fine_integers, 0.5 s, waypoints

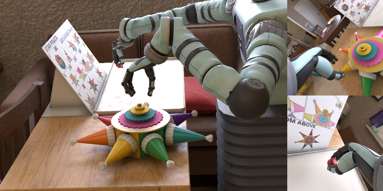R 566 -436 67, 0 -1 -100, 57 -82 1, 18, tips 12 22 104, 17 52 105, 3 52 105. L 413 280 223, 0 0 -100, -97 25 0, 36, tips 13 -15 105, 18 -64 105, 3 -64 105. Base. Camera 297 1504 716, 8 -92 -38, -100 -6 -7
56566,-43648,6652,29896,9331,29,1776,1187,2200,10417,1719,5249,10531,291,5223,10462,41325,27993,22345,-19263,24810,-44,3644,1278,-1478,10465,1809,-6386,10504,333,-6379,10518,0,0,0

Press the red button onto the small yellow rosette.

52639,-24747,10046,26258,17191,-51,328,1409,4051,9833,1673,3938,10036,348,4756,10260,41328,28029,22337,-19264,24810,-56,3646,1260,-1420,10465,1813,-6391,10502,363,-6335,10515,10,-23,4
